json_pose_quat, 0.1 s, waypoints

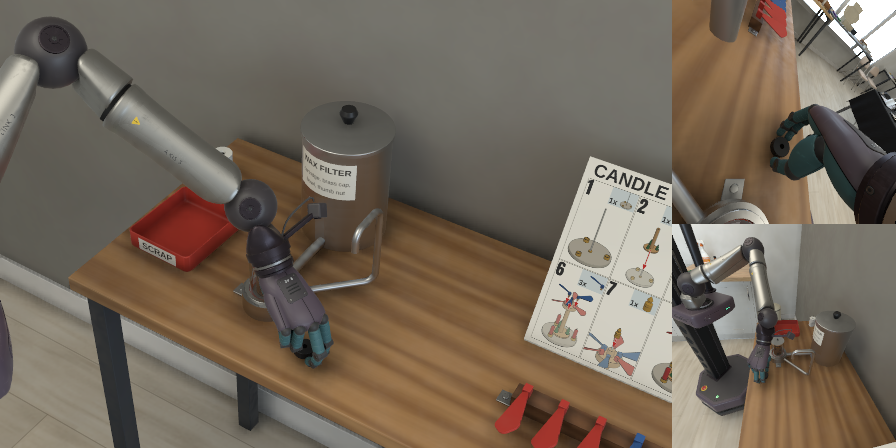R 557 -131 17, 0 0 -100, 19 -98 0, 35, tips 15 21 125, 25 71 126, 6 71 125, -10 43 56, -22 42 51. Base. Camera 97 -1059 1133, 37 67 -64, 89 -45 3
{"arm": {"position": [0.557, -0.131, 0.017], "rotation": [0.001, 0.996, 0.094, 0.000], "gripper": 0.035, "thumb": [0.015, 0.021, 0.125], "index": [0.025, 0.071, 0.126], "middle": [0.006, 0.071, 0.125], "ring": [-0.010, 0.043, 0.056], "little": [-0.022, 0.042, 0.051]}, "base": [0.000, 0.000, 0.000]}

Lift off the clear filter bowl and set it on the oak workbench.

{"arm": {"position": [0.553, -0.129, 0.050], "rotation": [0.002, 0.996, 0.089, 0.000], "gripper": 0.074, "thumb": [0.015, 0.002, 0.125], "index": [0.024, 0.092, 0.126], "middle": [0.006, 0.091, 0.125], "ring": [-0.010, 0.041, 0.062], "little": [-0.021, 0.040, 0.057]}}
